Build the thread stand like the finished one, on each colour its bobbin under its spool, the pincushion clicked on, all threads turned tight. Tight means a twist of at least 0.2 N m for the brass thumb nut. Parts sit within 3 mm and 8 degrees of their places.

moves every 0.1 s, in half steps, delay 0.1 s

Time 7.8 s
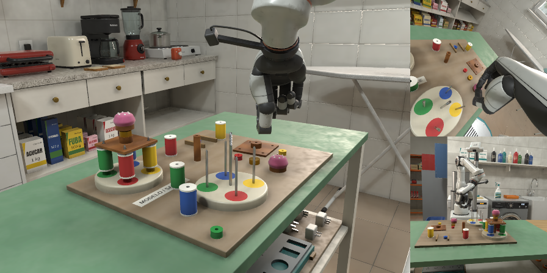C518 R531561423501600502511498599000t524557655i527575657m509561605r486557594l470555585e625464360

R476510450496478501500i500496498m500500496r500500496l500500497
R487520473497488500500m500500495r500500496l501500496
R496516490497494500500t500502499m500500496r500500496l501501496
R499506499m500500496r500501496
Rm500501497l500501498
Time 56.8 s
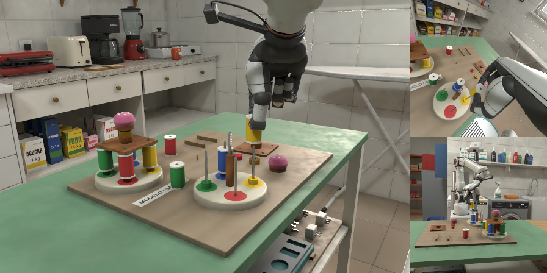C518 R526555413492600503510498599013t524541655i525587656m509564589r486561580l469559573e632464360

hold
hold
R501502501497500500500
R501506501496500499500
R501508501
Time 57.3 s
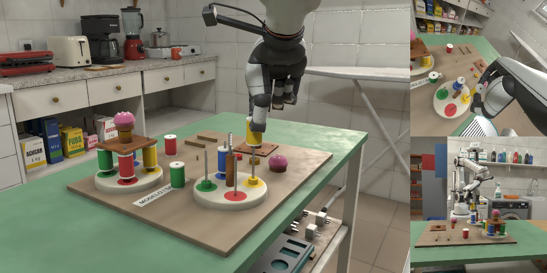C518 R526556412493600500510501599013t524541655i525587656m509564589r486561580l469559573e630464361

R500506500
R500506500
R501508501
R501508501
R501508501
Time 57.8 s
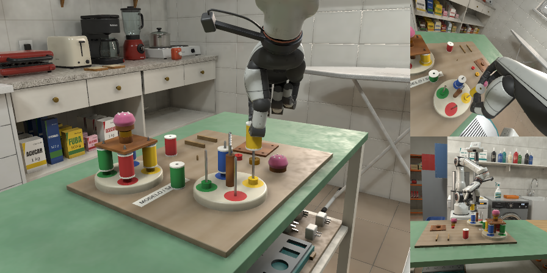C518 R526558412494600500510501599013t524541655i525587656m509564589r486561580l469559573e629464361

hold
hold
hold
R500520500
R500544500
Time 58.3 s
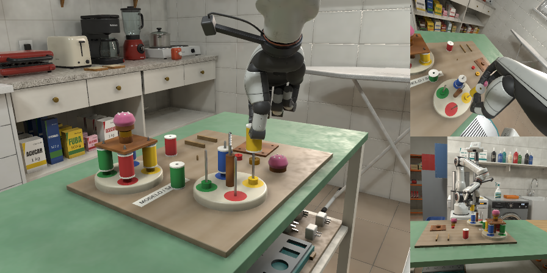C518 R526559412493600500510501599013t524541655i525587656m509564589r486561580l469559573e629464361

R501558499t502508497
R503556500
R501542501
R501530501
R503514500
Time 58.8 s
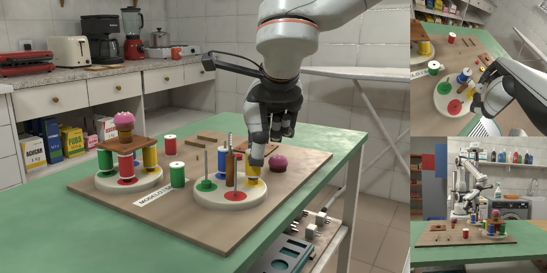C518 R526573412494600500510501599013t525541654i525587656m509564589r486561580l469559573e624463362

R503504500
hold
hold
hold
R500498500t501506498i501495498
Rt500502499i500498499
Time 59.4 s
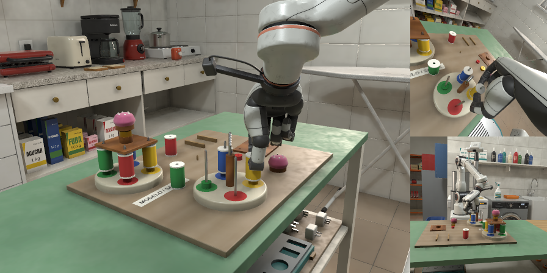C518 R526574412494600500510501599013t525541654i525587656m509564589r486561580l469559573e623463362

Rt500499500i500501500
R501494501t500499500i500501500
R501472501t500498500i500502500
R501448507t500498500i500502500
R500438531499498499500t499494500i499507500m500499502r500499502l500499502
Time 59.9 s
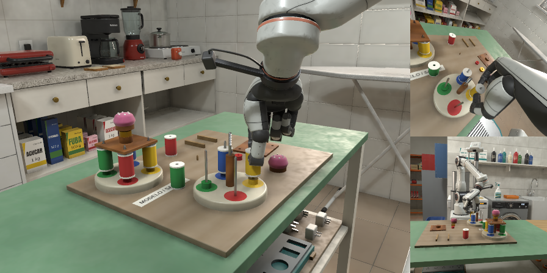C518 R526570412493600500510501599017t524538654i525589656m509564589r486561580l469559573e624463362

R495444561499496496500t499496500i499508500m500499508l500500504
R492474586499494496500t499499500m500497511r500497508l501497507
R491506599501492496500t500501500m500498510r500498506l501499504
R494532602501492496500m500500507l501498506
R492544598503492497500m500501505r500500503l501498504
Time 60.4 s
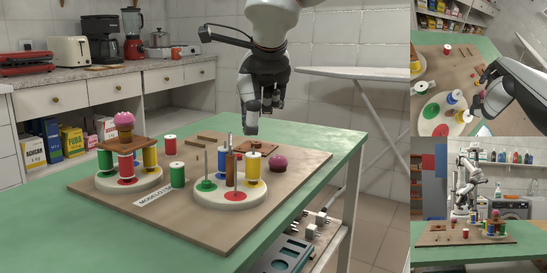C518 R524563432497600498505502600023t524535654i524598657m509561601r486558587l469557579e621463361

R492556592503492497500l501498504
R494562585504494499500r500500503l501500502
R497564571504496499500r500500503l500500502
R498562555504496499500r500500503
R497552534r500500503
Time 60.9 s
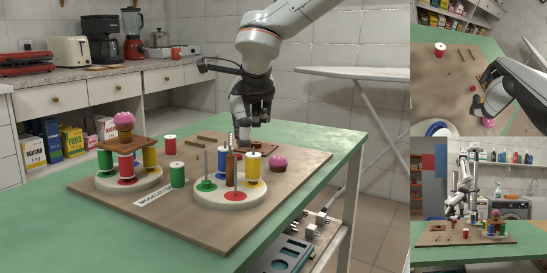C518 R523581456501600497498503600023t524535654i524598657m509562605r486558592l469555585e603465373

R500538514
R501520504
R501506499
hold
hold
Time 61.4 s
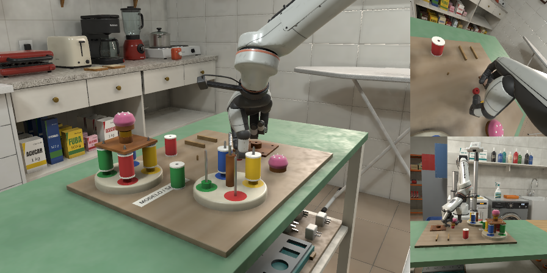C518 R523586458501600499498501600023t524535654i524598657m509562605r486558594l469555585e600466375

R501508499503498500500t500503500i500497500
R501516499t501505500i501495500
R501518499i501495500
R500514500t500503500i500495500
R501508499t500502500i500495500
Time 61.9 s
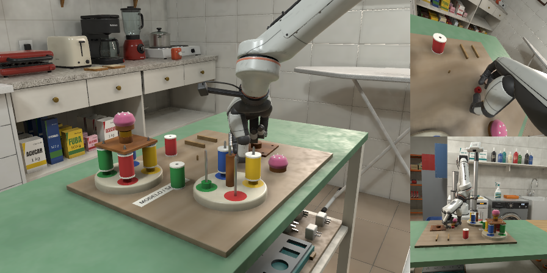C518 R523589458501600500497500600016t524540655i525593657m509562605r486558594l469555585e599466376

Rt500502500i500495500
Rt500502500i501495500
Rt500503500i501495500
Rt500504500i501495500
Rt500504500i500495500
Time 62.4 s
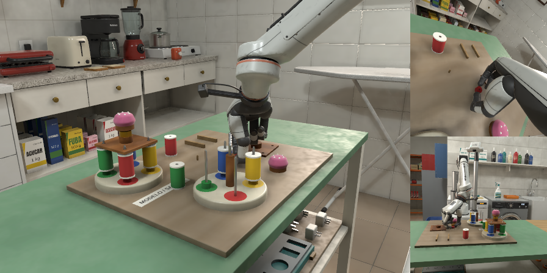C518 R523589458501600500497500600009t524544655i525586656m509562605r486558594l469555585e598466376

Rt500504500i500495500
R501500499t500500499i500499499
R501496499t500502498i500497498m500500497r500500497l501501497
R501486496500502500500i501497498m500499495r500500496l501501496
R500462486500508500500t500503499r500500496
R499444473500518500500t500502500i500498500m500500495r500500496l501501496
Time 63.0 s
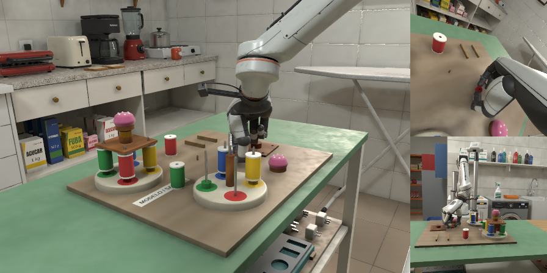C518 R522588458501600500497500600006t524545654i525584656m509562602r486558591l470556582e599466375

R496438459500528500500m500500496r500500496
R496436448500536500500m500501497r499501496l500501497
R495438441499538499500t501503499i501497499m500501497l500501498
R493442439499540499500m500501497r499501497l500501498
R495448438497542497500i501496498m500501497r500501497l500501498
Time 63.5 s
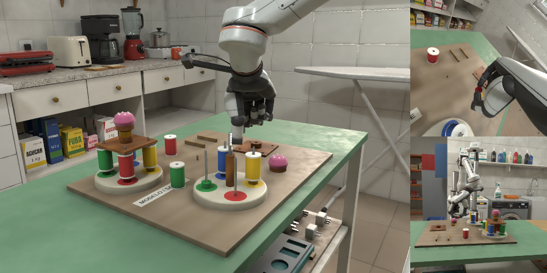C518 R521572446500600501524499597006t524546654i525584657m509562596r486558585l470558577e603465370

R495450438497542497500t500504498m500501497r500501497l500501497
R493454436496544499500m500501496r500501497l500501497
R493458433496546499500t500505499i500496499r500501497
R493458431497546497500r500502498
R493462428497548497500
